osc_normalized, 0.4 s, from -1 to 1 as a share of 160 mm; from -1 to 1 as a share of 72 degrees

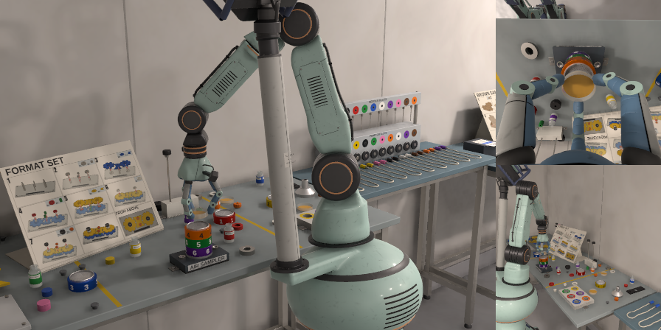R 231 253 1000, 0 0 -100, 50 86 0, 49, tips 0 -32 146, 28 17 146, -28 16 146. Base. Camera -1051 988 1539, 79 -55 -27, -58 -81 -2

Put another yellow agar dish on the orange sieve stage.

[0.003, -0.001, -0.019, 0.000, 0.000, 0.000, 0.52, 0.000, 0.000, 0.000, 0.000, 0.000, 0.000, 0.000, 0.000, 0.000, 0.000, 0.000, 0.000]
